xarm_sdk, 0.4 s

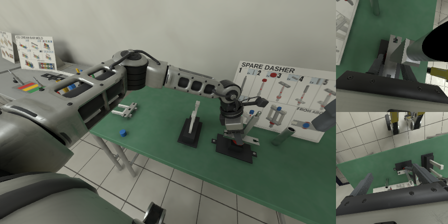R 317 -200 329, 0 0 -100, 0 100 0, 110. L 467 -119 86, 2 -50 -86, -100 -3 0, 48. Base. Head 24 43. Camera 116 33 456, 67 29 -68, 40 -92 0
right.set_servo_cartesian([317.0, -199.5, 328.5, -180.0, 0.0, 180.0])
right.set_gripper_position(850)
left.set_servo_cartesian([466.5, -119.3, 86.0, -179.8, -30.4, -88.2])
left.set_gripper_position(369)
base.move(0.0, 0.0, 0.0)
head.move(23.7, 42.9)

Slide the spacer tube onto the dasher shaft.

right.set_servo_cartesian([328.7, -204.4, 319.8, -180.0, -0.6, 176.2])
right.set_gripper_position(559)
left.set_servo_cartesian([466.5, -104.6, 98.1, -179.8, -30.4, -88.1])
head.move(23.5, 42.9)
